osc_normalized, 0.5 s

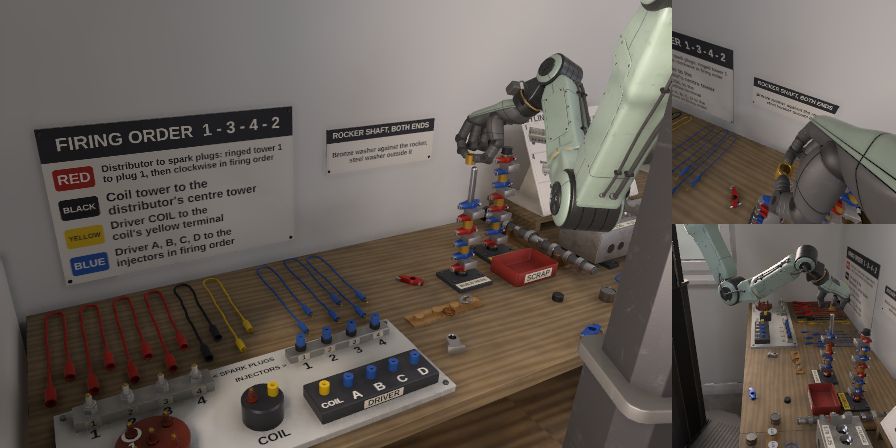R 642 47 1112, -14 32 -94, 92 40 0, 8, tips 23 37 128, 24 73 130, 8 54 76, -14 51 68. Base. Camera -559 438 1501, 91 -6 -41, -6 -100 2

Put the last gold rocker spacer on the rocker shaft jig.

[0.028, -0.082, 0.024, 0.003, -0.002, 0.006, 1.00, 0.000, 0.000, 0.000, 0.000, 0.000, 0.000, 0.000, 0.000, 0.000, 0.000, 0.000, 0.000, 0.000, 0.000, 0.000]
